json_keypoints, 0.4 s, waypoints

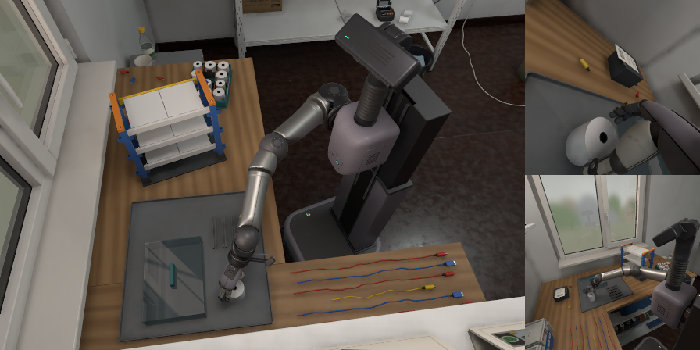R 580 243 68, 0 0 -100, 83 55 0, 72, tips 13 -3 105, 20 81 106, 5 81 106, -8 34 56. Base. Camera 619 578 1207, -20 -50 -84, -93 37 0
{"arm": {"points": [580.5, 243.0, 188.1, 542.1, 218.0, 68.1, 618.6, 268.6, 68.1], "thumb": [13.0, -2.9, 104.6], "index": [20.0, 81.5, 105.6], "middle": [5.2, 81.4, 105.6], "ring": [-8.1, 34.0, 55.6]}, "base": [0.0, 0.0, 0.000]}

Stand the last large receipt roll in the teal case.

{"arm": {"points": [580.6, 244.1, 178.7, 544.8, 220.6, 58.7, 616.5, 268.0, 58.8], "thumb": [13.0, 2.1, 104.6], "index": [20.0, 77.5, 105.5], "middle": [5.2, 77.4, 105.6], "ring": [-8.1, 34.0, 55.8]}}
